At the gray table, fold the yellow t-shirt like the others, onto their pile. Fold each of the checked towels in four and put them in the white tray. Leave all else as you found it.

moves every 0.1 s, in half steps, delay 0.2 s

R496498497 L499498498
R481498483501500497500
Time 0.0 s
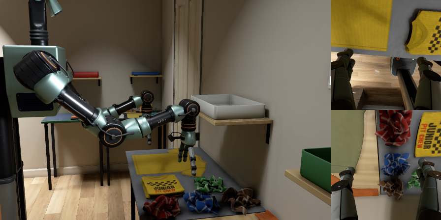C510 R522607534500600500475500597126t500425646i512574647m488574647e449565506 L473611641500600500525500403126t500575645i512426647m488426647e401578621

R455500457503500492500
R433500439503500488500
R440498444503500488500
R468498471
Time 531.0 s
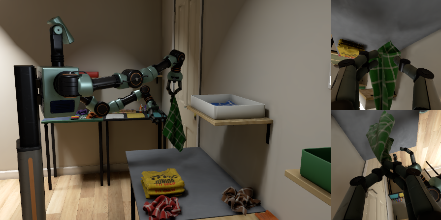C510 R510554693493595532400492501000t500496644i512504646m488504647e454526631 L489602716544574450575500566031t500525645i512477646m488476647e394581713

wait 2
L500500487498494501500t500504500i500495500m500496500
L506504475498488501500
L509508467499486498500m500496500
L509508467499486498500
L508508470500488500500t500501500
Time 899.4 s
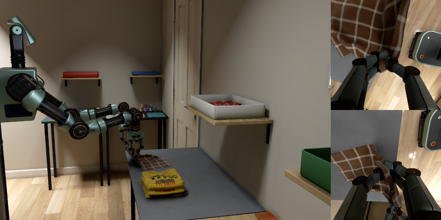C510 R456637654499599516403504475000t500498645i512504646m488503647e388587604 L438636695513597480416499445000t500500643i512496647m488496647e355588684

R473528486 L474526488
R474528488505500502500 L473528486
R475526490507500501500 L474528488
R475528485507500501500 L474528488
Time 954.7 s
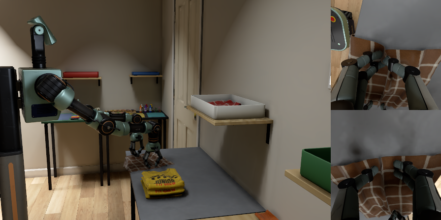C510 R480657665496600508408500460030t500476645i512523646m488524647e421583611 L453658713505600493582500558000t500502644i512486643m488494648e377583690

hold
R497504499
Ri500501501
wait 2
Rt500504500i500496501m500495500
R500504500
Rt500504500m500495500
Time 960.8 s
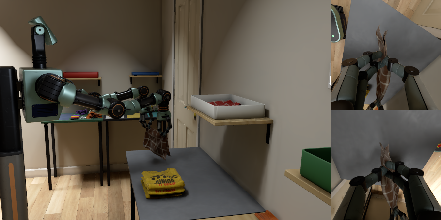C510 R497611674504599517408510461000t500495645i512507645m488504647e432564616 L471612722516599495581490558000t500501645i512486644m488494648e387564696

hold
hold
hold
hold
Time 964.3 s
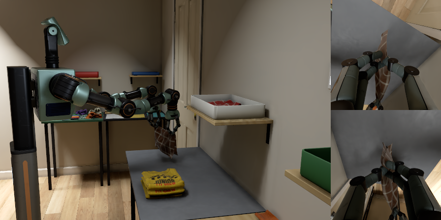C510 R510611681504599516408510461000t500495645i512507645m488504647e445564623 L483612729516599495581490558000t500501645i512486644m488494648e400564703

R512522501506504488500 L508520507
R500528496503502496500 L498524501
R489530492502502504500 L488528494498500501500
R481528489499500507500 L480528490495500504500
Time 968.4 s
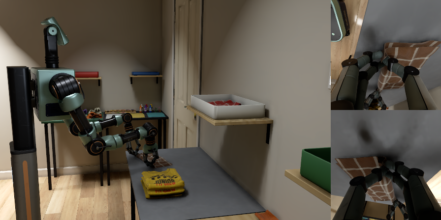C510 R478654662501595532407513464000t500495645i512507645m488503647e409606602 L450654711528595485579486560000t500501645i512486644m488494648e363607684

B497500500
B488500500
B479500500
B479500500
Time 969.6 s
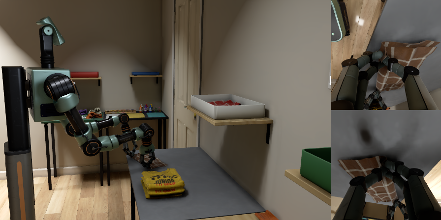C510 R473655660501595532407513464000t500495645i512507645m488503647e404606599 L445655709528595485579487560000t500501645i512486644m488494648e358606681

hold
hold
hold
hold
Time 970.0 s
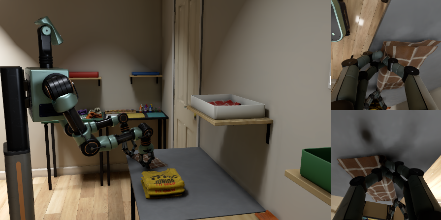C510 R472654659501595532407513464000t500495645i512507645m488503647e403606599 L444654708528595485579486560000t500501645i512486644m488494648e357606680

R494498496503500501500t500522486i500486493m500481489 L494498496499500498500t500478486i500508497m500524487
R493498494t500508494i500497498m500494495 L492498497496500497500t500493494i500501499m500510493
R493498494504498500500t500486500i500514501m500515499 L490498498496500497500t500517500i500490502m500488498
R491498495504498500500t500477501i500523502m500520500 L490496498496500497500t500530501i500485503m500476499
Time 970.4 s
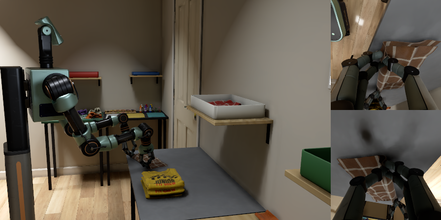C510 R472654659501595533407513465000t500495645i512507645m488503647e403606599 L444654708528595485579486560000t500501645i512486644m488494648e357607680

R491498495505500502500t500472502i500523502m500524501 L489498496496500497500t500531502i500485502m500474499
R493498494505500502500t500483501i500514501m500518501 L490498498496498495500t500519501i500491501m500483500
R496498495t500493500i500505500m500510500 L495498498t500506500m500494500
Rt500499500 Li500499500
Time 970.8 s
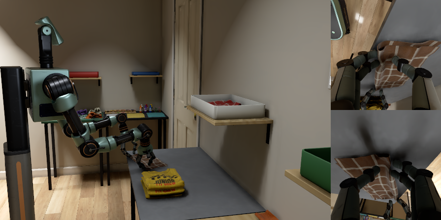C510 R470654658500593536408514464031t500475645i512525646m488521646e402608597 L442654707530594482579486560034t500526645i512473646m488475647e355608681

hold
hold
hold
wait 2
R499494498 L498494501
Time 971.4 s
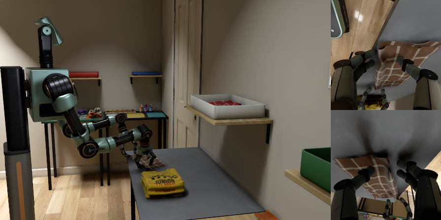C510 R470654658500593537408514464045t500468646i512530647m488531646e402608596 L442654707532593481578486561046t500532645i512469646m488469647e353608681

R504478498498500501500 L500478504499500503500
R508462498496500502500 L502462508500502504500
R509462500 L504460509500502504500
R508468503496500502500 L505468506500500504500
R508470503495498503500 L507472506500500504500
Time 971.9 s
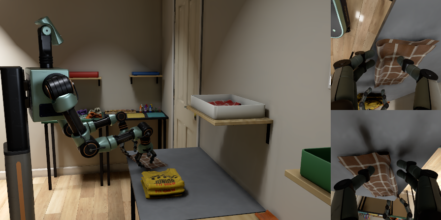C510 R471650658499593536407513464045t500468646i512530647m488531646e403607597 L442650708530593481578487561046t500532645i512469646m488469647e355607682

R510474502 L507476506502500504500
R507482501498500501500 L504482505
L500492500501500502500
hold
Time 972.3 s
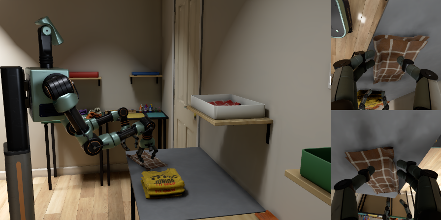C510 R473644658498594533408511463045t500468646i512530647m488531646e407605599 L444644710527594481579489561046t500532645i512469646m488469647e359605684

hold
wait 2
R499500498 L500500500
hold
hold
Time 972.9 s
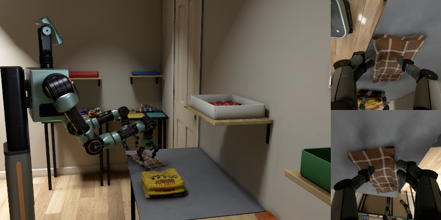C510 R473644659497594533407510464045t500468646i512530647m488531646e408605599 L444644710526595481579490560046t500532645i512469646m488469647e360605684

hold
R508484512495500498500t500498500i500503500m500502500 L513484500502500504500t500502500i500498500m500498500
R516470525490500498500 L529468502503500507500
R524462533488500499500m500502500 L541462503506500508500i500498500
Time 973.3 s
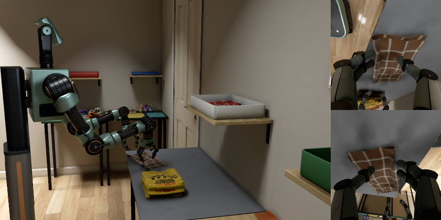C510 R473644658497595532407510464045t500468646i512530647m488531646e408605599 L444644710526595482579490560046t500532645i512469646m488469647e360605684

R524466533489500501500 L541468503506500508500
R527468534491500500500 L544470504505500506500
R525472535493500499500 L544472504503500507500
R528474535490500498500 L547474502503500507500
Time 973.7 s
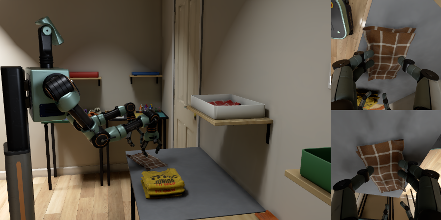C510 R479637665498597525407507463049t500466646i512533647m488533646e414599607 L453637711521597485580492560049t500534645i512467646m488468647e370599685

R531478536491500500500 L548476504505500506500
R531480538493500499500 L549480506505500506500
R531484536493500499500 L549484506505500506500
R531484538493500499500 L551484505504500505500
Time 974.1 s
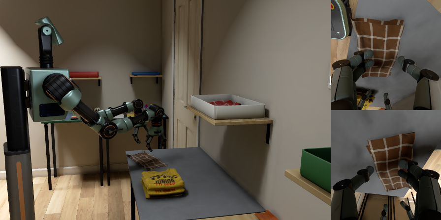C510 R485633673498598519408505462049t500466646i512533646m488533646e422589615 L463632712515598488580495560049t500534645i512467646m488468647e380589688

R530486535495500498500 L546488505503500505500
R517490521497500499500 L528492502
hold
R496498497
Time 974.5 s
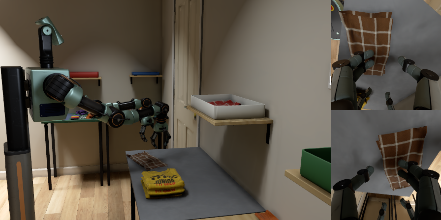C510 R492630680498599514408504462049t500466646i512533646m488533646e431575620 L474630713511599490580497560049t500534645i512467646m488468647e390576692

hold
L496498497502500499500
hold
B500502498
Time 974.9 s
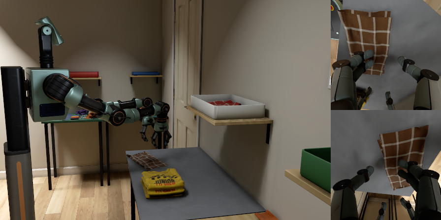C510 R492630680498599514408504462049t500466646i512533646m488533646e432573621 L474630713511599490580497560049t500534645i512467646m488468647e391573693

L497496499 B500509494
B501519487
B502530479
B502540472
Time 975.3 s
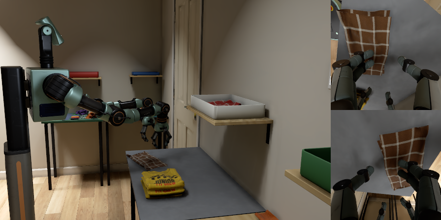C510 R492630680498599514407504463049t500466646i512533646m488533646e431573621 L474630713511599491581496559049t500534645i512467646m488468647e391573693

B503548467
B503556461
B504561456
B505566453
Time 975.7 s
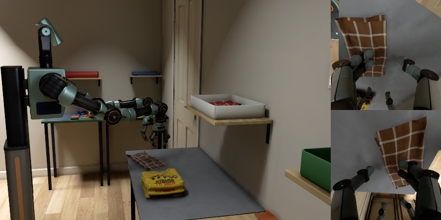C510 R490630683499599514404504471049t500466646i512533646m488533646e425573628 L474630717510599490585496552049t500534645i512467646m488468647e390573703

B506570451
B506570450
B505571449
L497498499 B505571449
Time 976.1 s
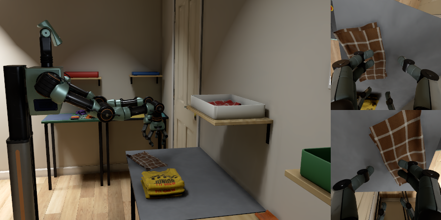C510 R486630687501599514401504484049t500466646i512533646m488533646e415573641 L476630723509599489592496540049t500534645i512467646m488468647e391573720

B505568452
B505562456
B504557460
B503551463
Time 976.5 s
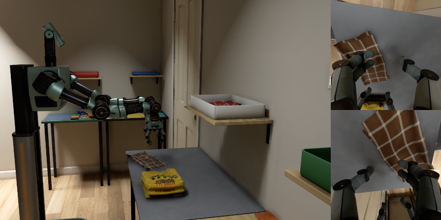C510 R483630692503599513400504498049t500466646i512533646m488533646e406573657 L478630729507599487596496526049t500534645i512467646m488468647e394573738

B503543469
B502532477
B501523484
B500512491
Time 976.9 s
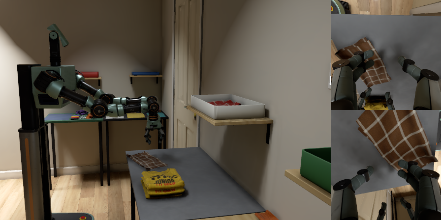C510 R482630695505599513400504508049t500466646i512533646m488533646e401573669 L481630733506599487599496516049t500534645i512467646m488468647e398573751

B500506495
B500509492
B500519483
B500531472
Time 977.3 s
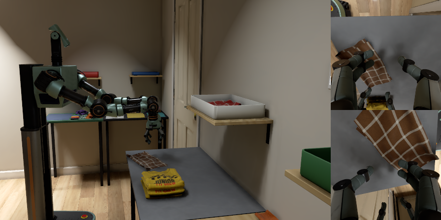C510 R482630695505599513401504511049t500466646i512533646m488533646e400573673 L481630733505599487599496514049t500534645i512467646m488468647e399573755

B501542463
B501552455
B501558449
B502564443
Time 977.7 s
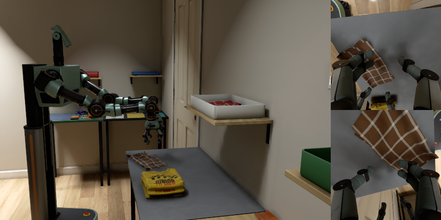C510 R480630694506599513402504520049t500466646i512533646m488533646e397573678 L482630732504599486600496505049t500534645i512467646m488468647e402573760

B503567439
B503568438
B503569437
B503567440
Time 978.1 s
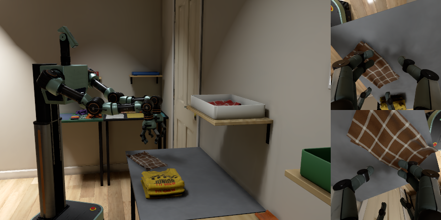C510 R475630694508599511407504536049t500466646i512533646m488533646e392573691 L485630731502599486599496488049t500534645i512467646m488468647e410573771

B503564443
B502560446
B501552452
B501544460
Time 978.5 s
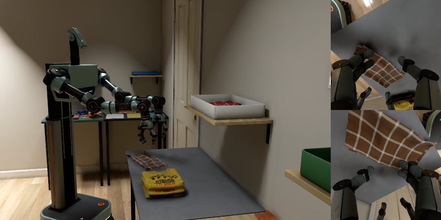C510 R472630695510599510414504551049t500466646i512533646m488533646e388573706 L487630729499599486596496471049t500534645i512467646m488468647e420573782

B501535468
B500524478
B500514487
B500507493
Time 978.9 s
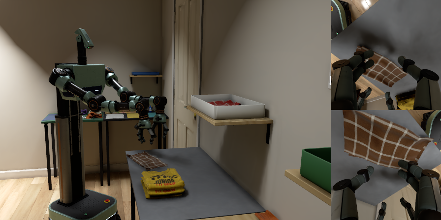C510 R470630695511599508421504561049t500466646i512533646m488533646e388573716 L488630727498599486592496461049t500534645i512467646m488468647e429573787

B502511486
B505523472
B508538455
B510549443
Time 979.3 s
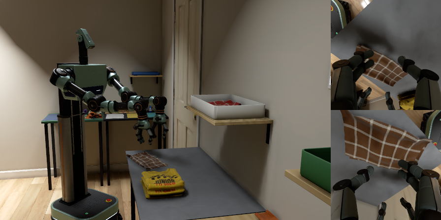C510 R468630693512599508423504564049t500466646i512533646m488533646e387573719 L488630724497599486590496457049t500534645i512467646m488468647e431573788

B512556435
B515561428
B516562425
B515562424
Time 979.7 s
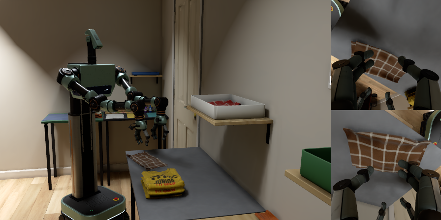C510 R464630688513599506435504576049t500466646i512533646m488533646e388573725 L489630716495599486582496443049t500534645i512467646m488468647e442573787

B513556432
B512550440
B510541450
B506530463
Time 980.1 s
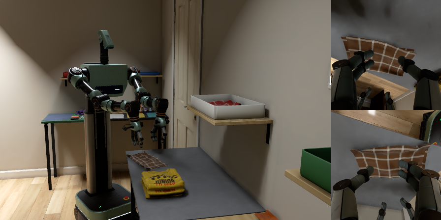C510 R457630681513599503452504588049t500466646i512533646m488533646e391573733 L488630703492599488568497427049t500534645i512467646m488468647e456573783

B503517479
hold
hold
hold
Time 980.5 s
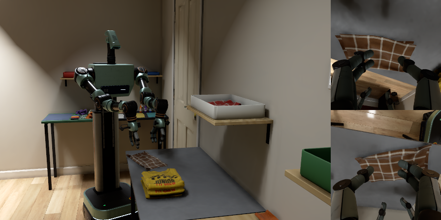C510 R454630678514599502460504592049t500466646i512533646m488533646e393573738 L486630697491599489561497421049t500534645i512467646m488468647e463573779

hold
hold
hold
hold
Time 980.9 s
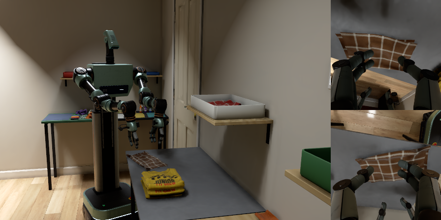C510 R453630678514599502460504592049t500466646i512533646m488533646e392573737 L485630697491599489561496421049t500534645i512467646m488468647e463573779

hold
hold
hold
hold
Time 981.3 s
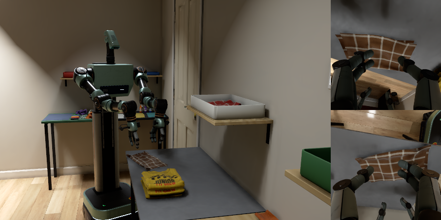C510 R453630678514599502460504592049t500466646i512533646m488533646e393573737 L486630697491599489561496421049t500534645i512467646m488468647e463573779

B506497507
B514493517
B520490523
B515492517
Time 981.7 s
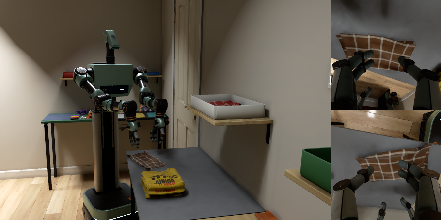C510 R455630678514599502459504591049t500466646i512533646m488533646e393573737 L487630698491599488562496422049t500534645i512467646m488468647e464573779

hold
hold
hold
hold
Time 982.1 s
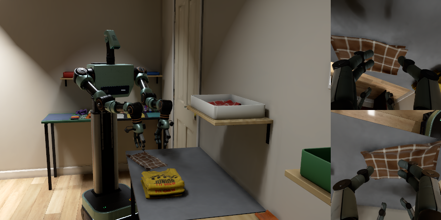C510 R462631673513599504455503589049t500466646i512533646m488533646e398573730 L493631694492599489565497424049t500534645i512467646m488468647e467573776

hold
hold
hold
hold
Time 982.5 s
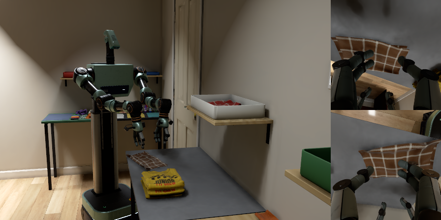C510 R461630675514599503455504589049t500466646i512533646m488533646e398573731 L493630696492599488565496424049t500534645i512467646m488468647e466573777

hold
hold
R494506512 L486506509
R490516520501500502500 L477516511503502501500
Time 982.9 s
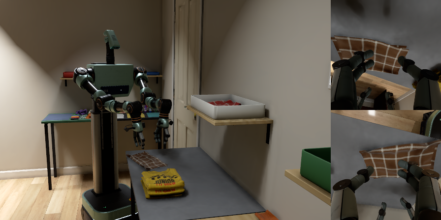C510 R461630675514599503455504589049t500466646i512533646m488533646e398573731 L493630696492599488565496424049t500534645i512467646m488468647e466574776

R488522526502500504500 L469522515
R489520523502498504500 L469520515503502501500
R489522523 L472524516
R491526522501500502500 L476524514502502499500
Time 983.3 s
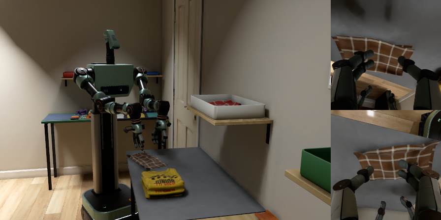C510 R460634678512599504455502589049t500466646i512533646m488533646e397577734 L488634698491599490565498424049t500534645i512467646m488468647e464577778

R492526521501500502500 L477526511
R493528519 L477528508
R493530519499498503500 L478532510503500501500
R492532517 L482532509
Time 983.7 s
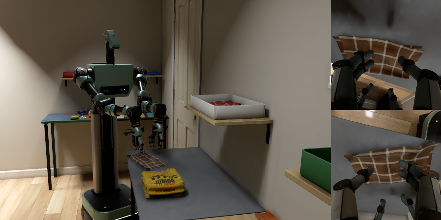C510 R458639682511599504455501589049t500466646i512533646m488533646e397581737 L483639700491599491564498423049t500534645i512467646m488468647e460581779

R493532514501500502500 L486532507
R495534509 L489532505
R496534506 L490534502
R498534505 L492534502
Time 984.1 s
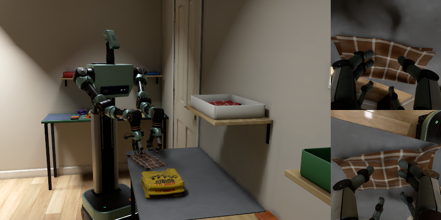C510 R457647685509599505454500589049t500466646i512533646m488533646e396584739 L480646701491599492564500423049t500534645i512467646m488468647e458583780

R501534506 L496534500
R503530505 L496532502
R500518504 L499518503
L499504503
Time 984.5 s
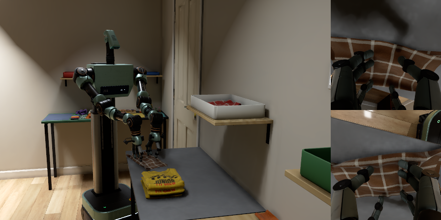C510 R458654686509599505454500589049t500466646i512533646m488533646e396583739 L479654701491599492564500423049t500534645i512467646m488468647e458582780

R497498504
hold
hold
hold
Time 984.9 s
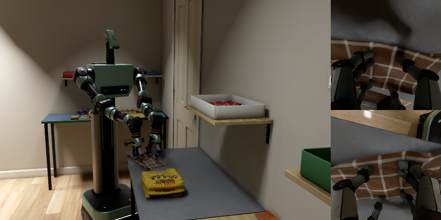C510 R458656686509599505454500589049t500466646i512533646m488533646e396583738 L479656700491599492564500423049t500534645i512467646m488468647e459581779

R499496503 L498496505
hold
L497496504500502500500
hold
hold
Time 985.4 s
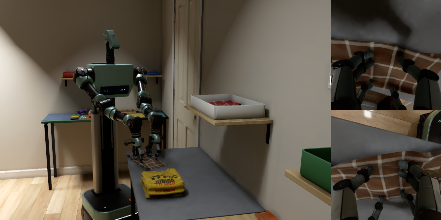C510 R458656686509599505454500589049t500466646i512533646m488533646e396583738 L479656701491599492564500423049t500534645i512467646m488468647e459582780

hold
L500500504
R499500503 L499502503
R499502503 L497504504
R497504504 L497504504
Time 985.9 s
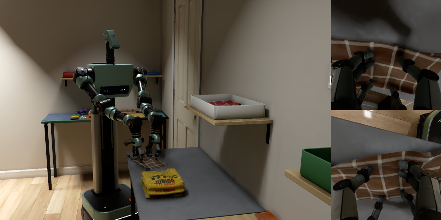C510 R458656686509599505454500589049t500466646i512533646m488533646e396583738 L479656701491599492563500422049t500534645i512467646m488468647e459581779

R497504504 L497506504
R497504504 L497508504
R498504501
Li500499501
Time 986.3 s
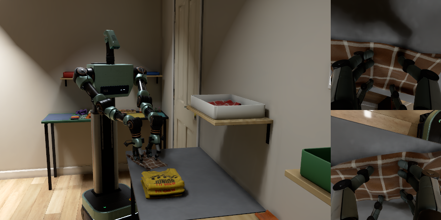C510 R458657686509599505454500589049t500466646i512532646m488533646e396582738 L479657701491599492563500422049t500534645i512467646m488468647e459580779

R498504501
R499506503i500501501
Li500499502
Li500498502
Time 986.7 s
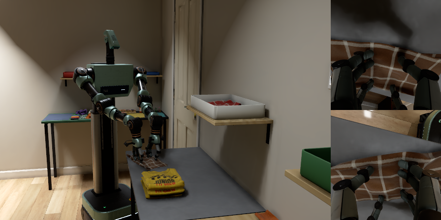C510 R458657686509599505454500589049t500466646i512533646m488533646e396581737 L479657701491599493563500422049t500534645i512468646m488468647e460579778

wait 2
Rt500505500i500496501m500495500 Lt500495500i500504501m500505500
hold
Rt500505500m500495500 L499506503t500495500i500505500m500505500
Rt500505500i500495500m500495500 Lt500495500i500505500m500505500
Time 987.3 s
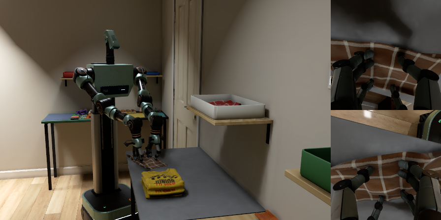C510 R458657686509599505454500589048t500467646i512533646m488532646e397581737 L479657701491599493563500422047t500533645i512468646m488468647e460579778

R498504501t500505500m500495500 Lt500495500m500505500
Rt500505500i500495500m500495500 Lt500495500i500504501m500505500
R498506501t500505500i500495500m500495500 Lt500495500i500504501m500505500
Rt500505500m500495500 L499506503t500495500m500505500
